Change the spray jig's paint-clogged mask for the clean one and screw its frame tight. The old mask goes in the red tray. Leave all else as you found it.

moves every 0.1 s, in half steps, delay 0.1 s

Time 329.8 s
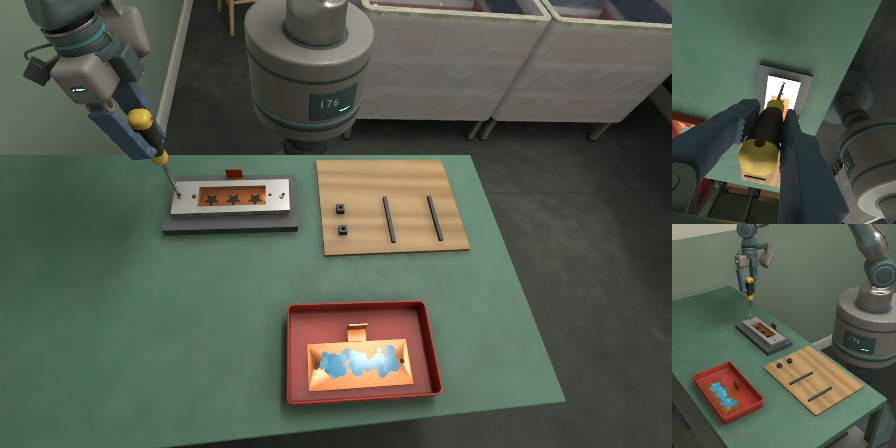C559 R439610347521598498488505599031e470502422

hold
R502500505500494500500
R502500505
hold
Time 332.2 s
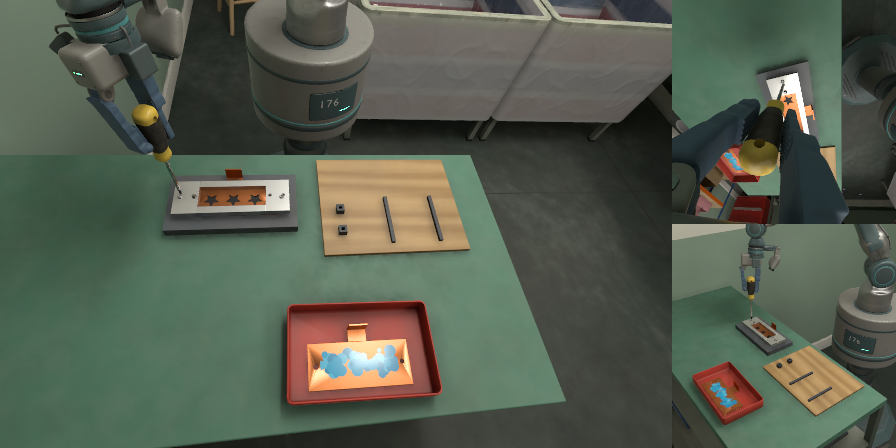C559 R443609348514598485552505585031e474498428

R512496489500610500500
R509496486500604500500
R504498489500600500500
R502496488500598500500
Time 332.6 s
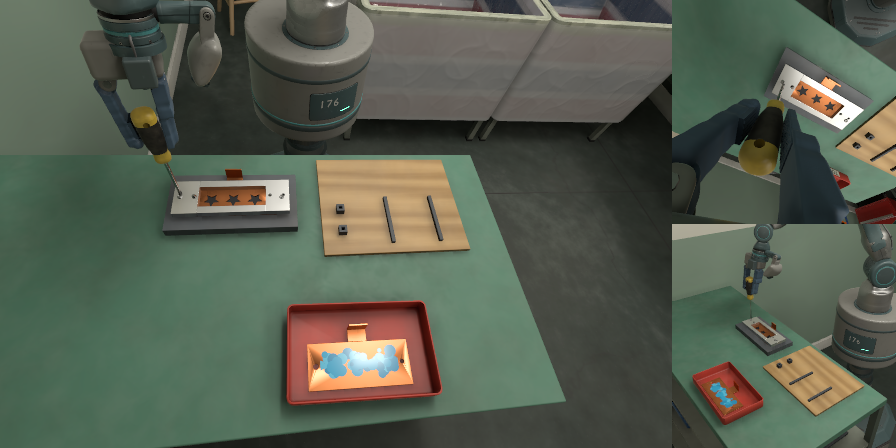C559 R445609345499598480598505521031e480495431

R499496488500598502500
R495496486500600502500
R493496489498602500500
R489496490498608501500
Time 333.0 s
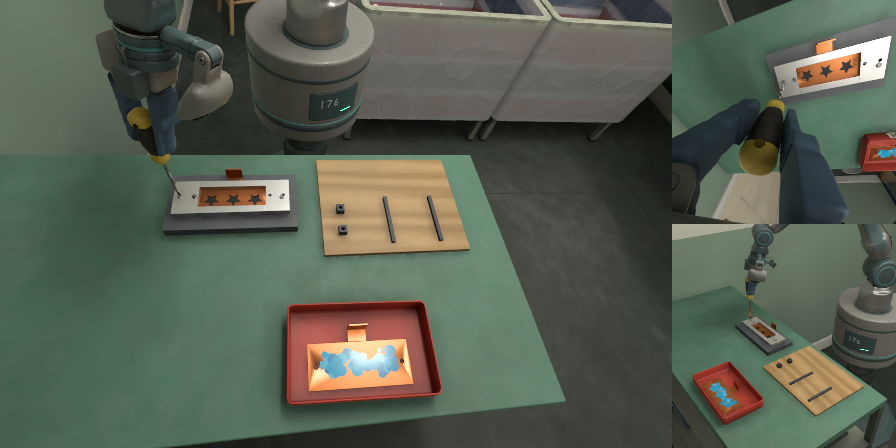C559 R445609341485598486586506449031e483496427

R487498492498614501500
R486498495500618500500
R483496497499618502500
R482496503499616502500
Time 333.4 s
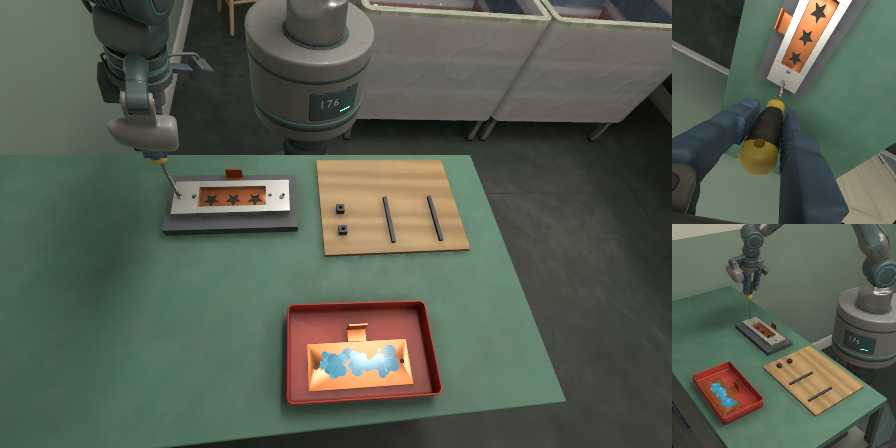C559 R441609339480598502518505402031e482500419

R483496507500616502500
R483496510500618502500
R486498514500618500500
R493498514500616500500
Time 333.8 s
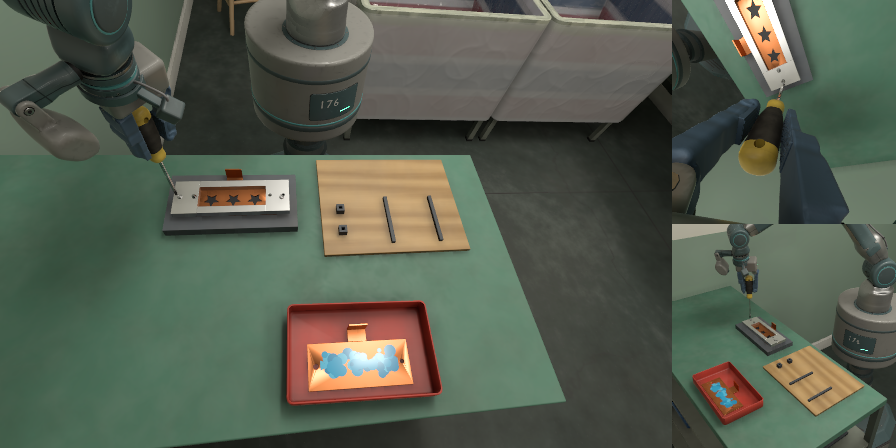C559 R438609340488598517435505424031e478507412

R499498513501608501500
R502500508501566503500
R502500505499524502500
R503504505
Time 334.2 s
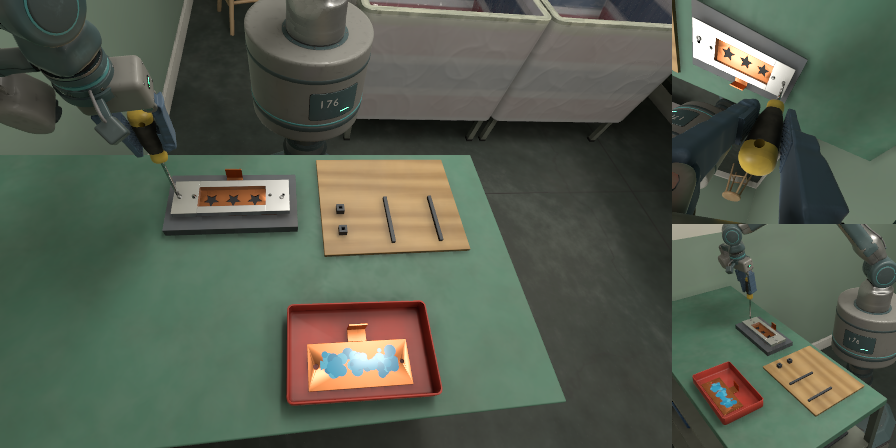C559 R437609342500598521403505477031e473510409

R501506504
R500504502
hold
hold
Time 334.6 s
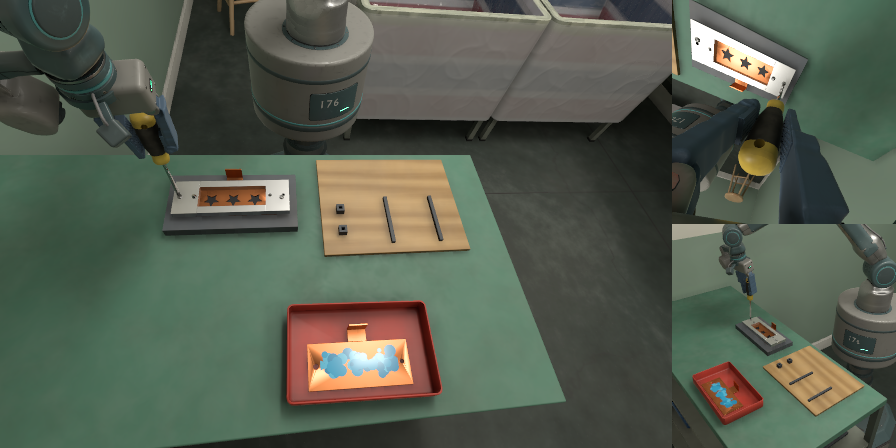C559 R437610342500598521403505477031e473510409

hold
hold
hold
hold
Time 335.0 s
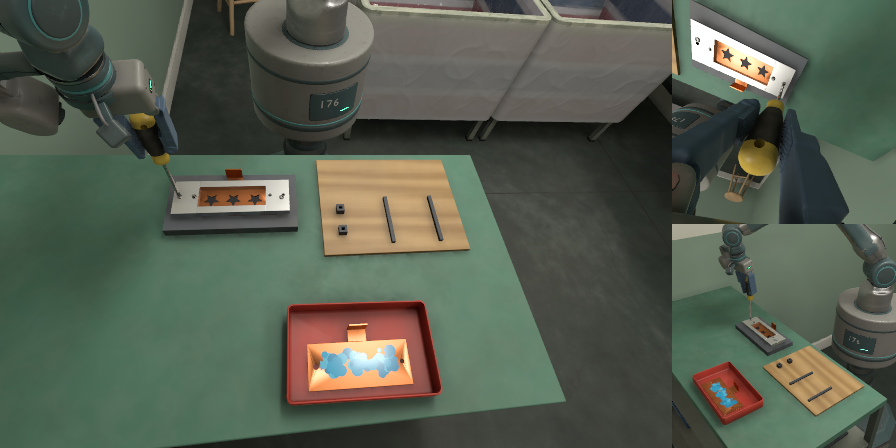C559 R437610342500598521403505477031e472511409

hold
hold
hold
hold
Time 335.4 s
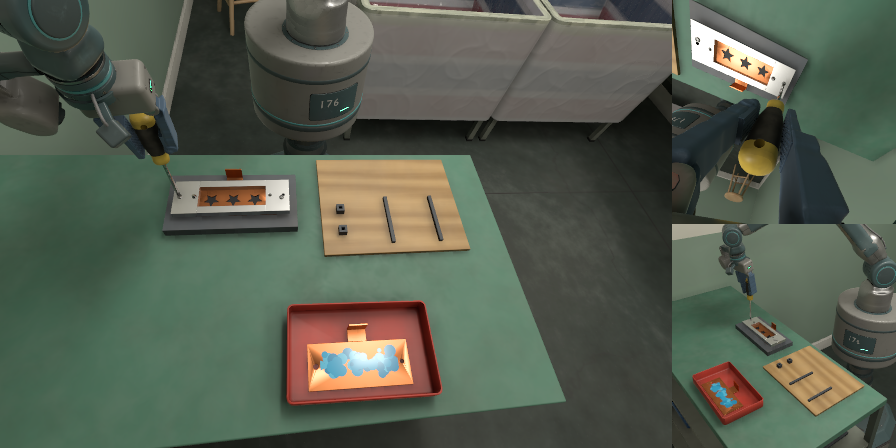C559 R437610342500598521403505477031e472511409

hold
hold
hold
hold
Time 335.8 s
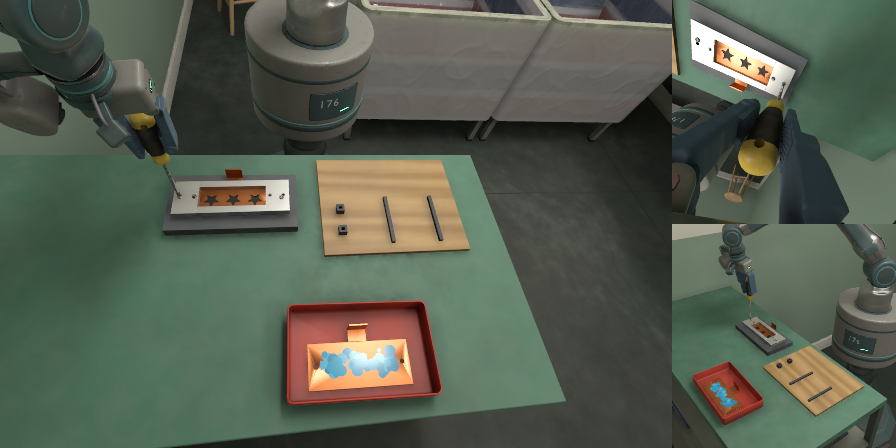C559 R437610342500598521403505477031e472511409

R507500498500452500500
R515502491500402500500
R520502493500384500500
R518502498499382497500
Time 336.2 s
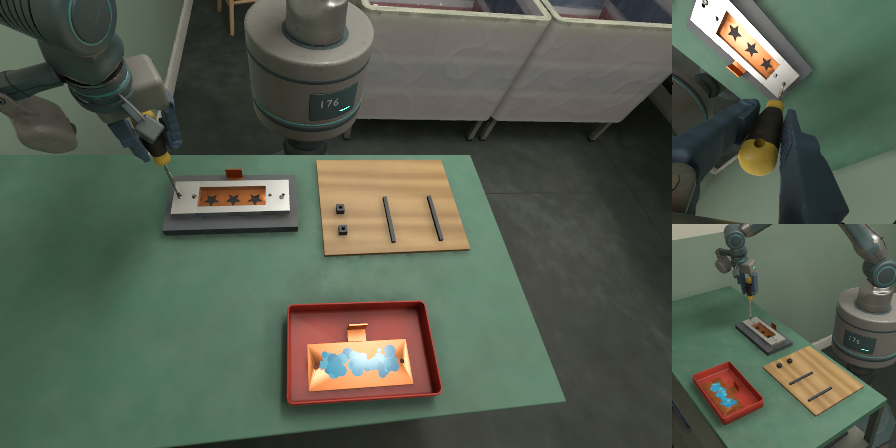C559 R439610341490598519423504436031e476509409

R517502503502382496500
R516502507502382496500
R516502510503382497500
R513502513504384496500
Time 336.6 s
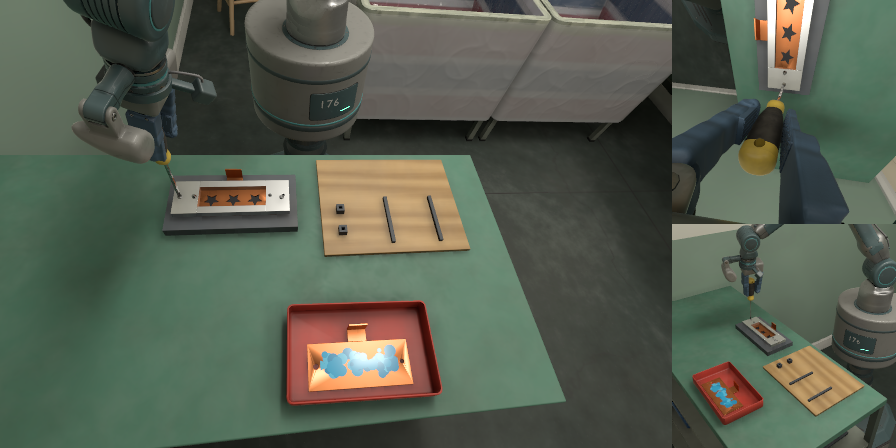C559 R442610340479598504501504400031e482503416

R512504516502386496500
R509504518503388499500
R506504518503392499500
R503504517503398500500
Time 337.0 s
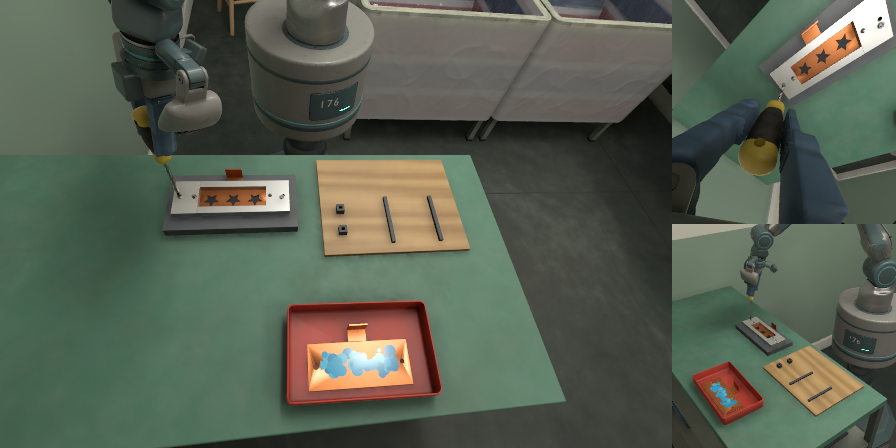C559 R444610343483598487576505435031e484497425

R500504517503402501500
R498504516503404501500
R496504515502402500500
R493504514502400500500
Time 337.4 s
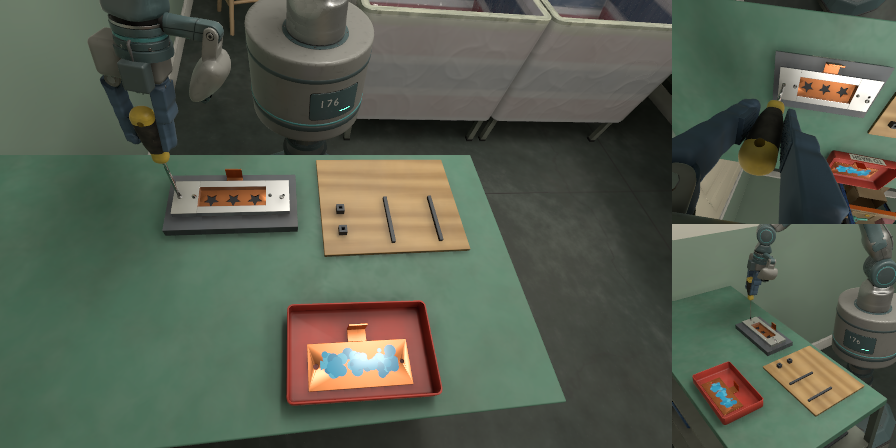C559 R444610345496598479600505503031e481495430

R492504513502398502500
R490502511501394503500
R488502509502388501500
R486502507500384500500
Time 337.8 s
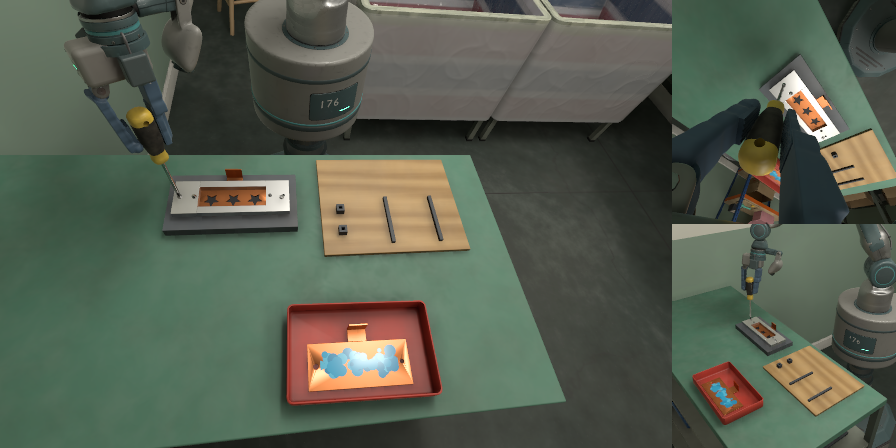C559 R442610347512598482569505572031e476496429

R485502504498382501500
R490502502499382503500
R492502502498386502500
R496500502500422500500
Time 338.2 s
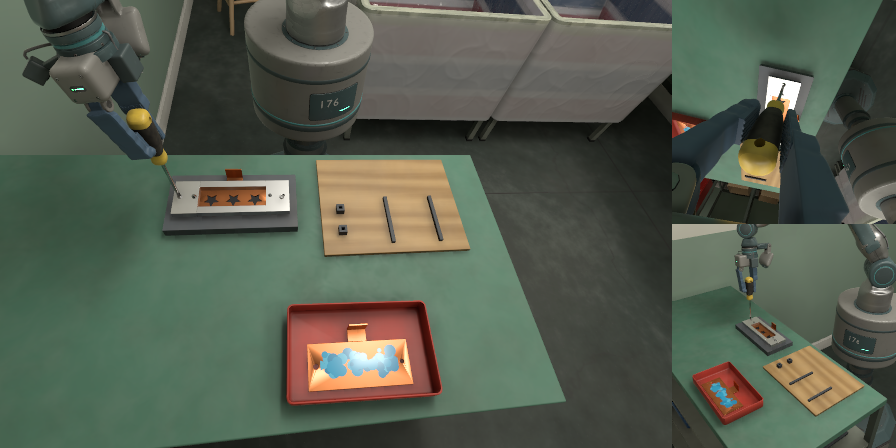C559 R439610347521598497488505599031e470502422

R499500504500468500500
hold
hold
hold
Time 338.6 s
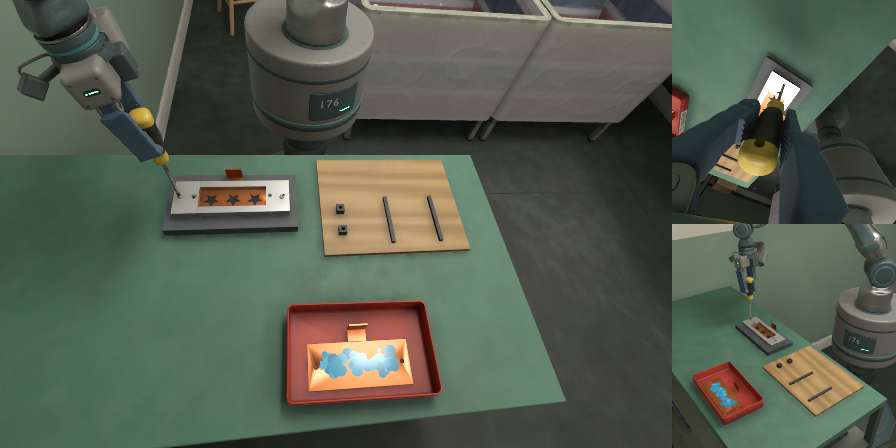C559 R438610347520598501465506593031e469504419

hold
R502500505
hold
hold
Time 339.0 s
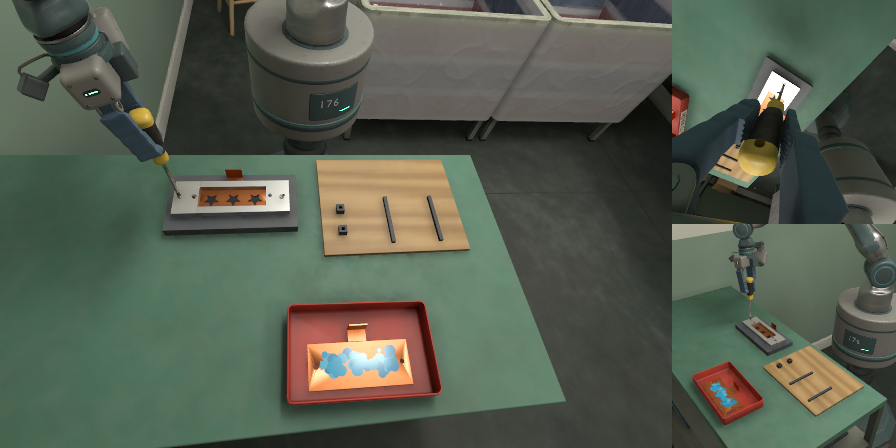C559 R438610347521598501465506593031e469504419

hold
hold
hold
hold
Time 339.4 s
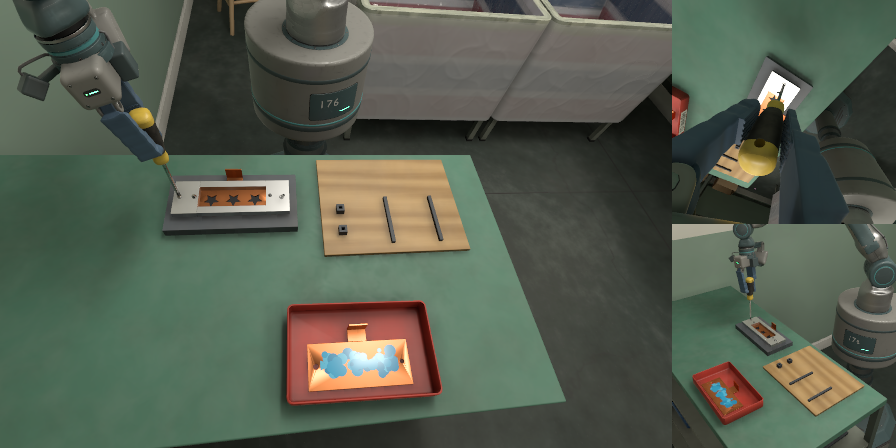C559 R438610347520598501465506593031e469504419

hold
R502486505
R505472504
R519464505502506501500
